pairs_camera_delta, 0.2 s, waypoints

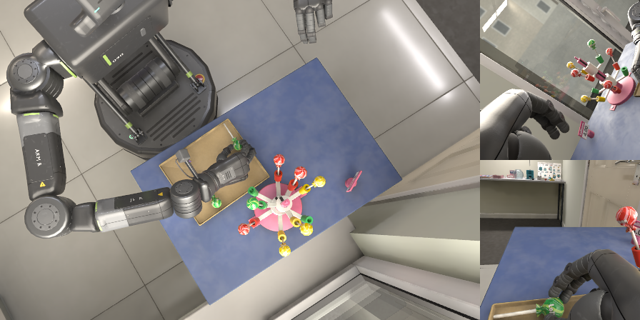R -9 -35 1092, 11 -49 87, 96 -18 -22, 18, tips 16 30 124, 24 63 125, 6 65 126, -10 40 60, -21 40 55. L 153 -287 895, 26 55 79, 8 -83 55, 33, tips 15 -23 124, 24 -71 126, 6 -71 125, -10 -40 66, -21 -39 60. Camera 1899, -1 -16 -99

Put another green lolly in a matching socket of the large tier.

R: position x=+0 y=-3 z=-35 rotation rx=-2.5 ry=+1.3 rz=+1.8 grip=-15 thumb thumb_x=+0 thumb_y=+16 thumb_z=-5 index index_x=-1 index_y=-7 index_z=-2 middle middle_x=+0 middle_y=-9 middle_z=-3 ring ring_x=-1 ring_y=+2 ring_z=-4 little little_x=-1 little_y=+2 little_z=-4 | L: position x=+0 y=+0 z=+0 grip=+1 thumb thumb_x=+0 thumb_y=+0 thumb_z=+0 index index_x=+0 index_y=+0 index_z=+0 middle middle_x=+0 middle_y=+0 middle_z=+0 ring ring_x=+0 ring_y=-1 ring_z=-1 little little_x=+0 little_y=+0 little_z=+0
